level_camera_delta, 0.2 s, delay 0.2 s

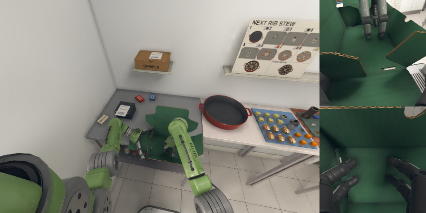R 87 735 340, 0 100 2, -98 0 17, 54, tips 18 -35 147, 18 35 147, -18 35 146, -18 -35 146. L -47 738 384, 87 41 -27, -34 10 -94, 126, tips 18 101 128, 18 -102 129, -18 -103 128, -18 101 129. Base. Camera 753, 0 72 69, 100 0 0

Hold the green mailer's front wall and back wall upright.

R500517497498500501509t500500500i500508502m500501501r500503501 L513499496500483498500t500500500i500500500m500501500r500501499 B500500500
